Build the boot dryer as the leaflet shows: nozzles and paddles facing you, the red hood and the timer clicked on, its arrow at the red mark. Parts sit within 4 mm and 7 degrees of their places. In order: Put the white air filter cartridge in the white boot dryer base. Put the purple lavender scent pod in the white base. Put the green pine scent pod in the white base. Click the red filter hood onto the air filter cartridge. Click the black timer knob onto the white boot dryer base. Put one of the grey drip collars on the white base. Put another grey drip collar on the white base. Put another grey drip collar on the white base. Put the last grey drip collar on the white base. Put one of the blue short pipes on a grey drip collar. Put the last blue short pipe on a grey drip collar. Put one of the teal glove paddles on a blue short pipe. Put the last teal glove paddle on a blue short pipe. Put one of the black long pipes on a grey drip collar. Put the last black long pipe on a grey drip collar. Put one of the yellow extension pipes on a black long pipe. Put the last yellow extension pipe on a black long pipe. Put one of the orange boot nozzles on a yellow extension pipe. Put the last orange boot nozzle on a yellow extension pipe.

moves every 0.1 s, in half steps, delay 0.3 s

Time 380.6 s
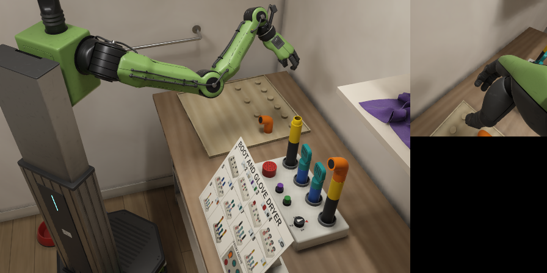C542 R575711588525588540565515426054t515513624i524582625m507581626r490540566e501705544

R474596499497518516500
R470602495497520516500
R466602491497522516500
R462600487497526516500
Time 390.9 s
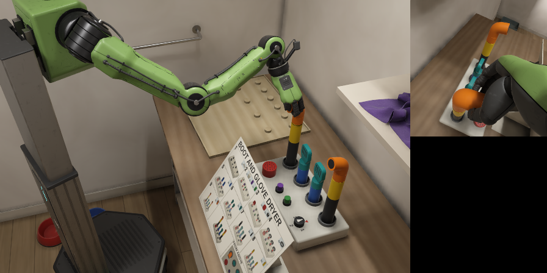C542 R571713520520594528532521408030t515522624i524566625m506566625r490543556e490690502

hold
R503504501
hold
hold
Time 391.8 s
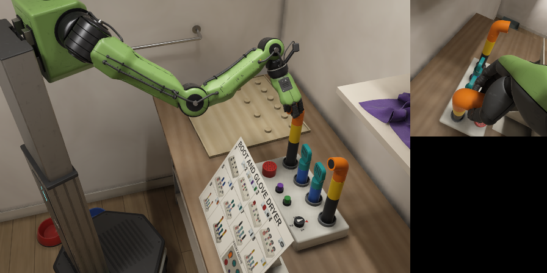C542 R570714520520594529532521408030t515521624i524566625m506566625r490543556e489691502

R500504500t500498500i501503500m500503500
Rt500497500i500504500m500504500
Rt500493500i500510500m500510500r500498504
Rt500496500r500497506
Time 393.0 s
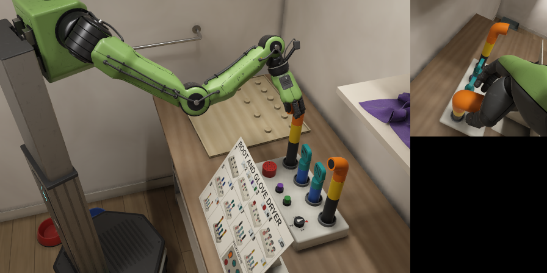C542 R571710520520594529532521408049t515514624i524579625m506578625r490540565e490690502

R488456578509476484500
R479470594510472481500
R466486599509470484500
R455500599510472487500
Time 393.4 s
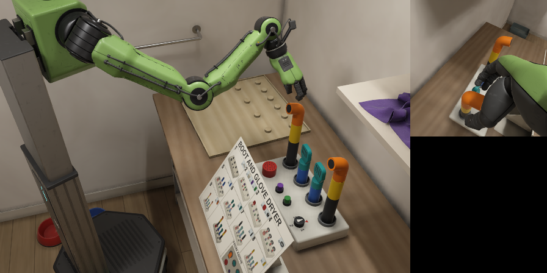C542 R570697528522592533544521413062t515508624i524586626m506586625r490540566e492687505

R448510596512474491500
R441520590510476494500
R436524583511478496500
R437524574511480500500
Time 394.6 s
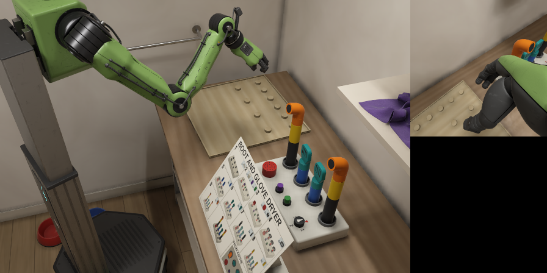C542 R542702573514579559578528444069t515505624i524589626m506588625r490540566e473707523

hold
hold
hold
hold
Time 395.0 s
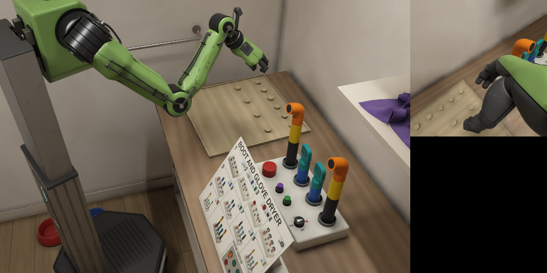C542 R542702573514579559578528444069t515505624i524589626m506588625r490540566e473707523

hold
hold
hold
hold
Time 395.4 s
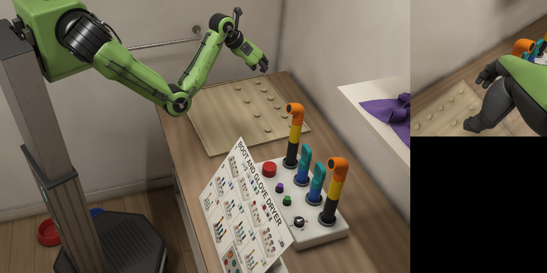C542 R542702573514580559578528444069t515505624i524589626m506588625r490540566e473707523

done
